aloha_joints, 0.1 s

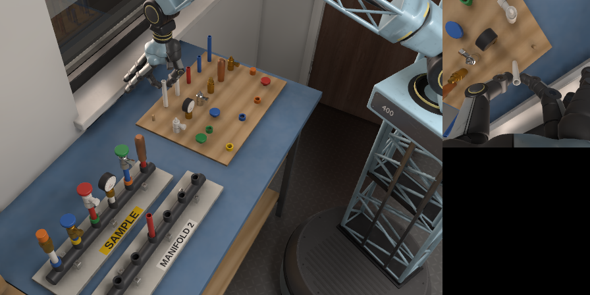R joints 51 60 -15 78 22 42 -54, 468 -694 126, 4 -2 -100, 94 -34 5, 11, tips 0 -18 176, 30 124 157, 0 16 179, -30 121 161. Torso joints 710. Base. Camera 1024 362 1154, -40 -52 -75, -81 59 2
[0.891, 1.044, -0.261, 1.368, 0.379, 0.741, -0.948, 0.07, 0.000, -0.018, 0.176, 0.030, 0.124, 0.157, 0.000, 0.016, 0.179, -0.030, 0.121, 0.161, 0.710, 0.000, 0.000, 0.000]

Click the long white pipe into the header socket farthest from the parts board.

[0.880, 1.025, -0.279, 1.372, 0.390, 0.762, -0.955, 0.00, 0.000, 0.009, 0.161, 0.030, 0.117, 0.163, 0.000, -0.025, 0.153, -0.030, 0.116, 0.165, 0.709, 0.000, 0.000, 0.000]
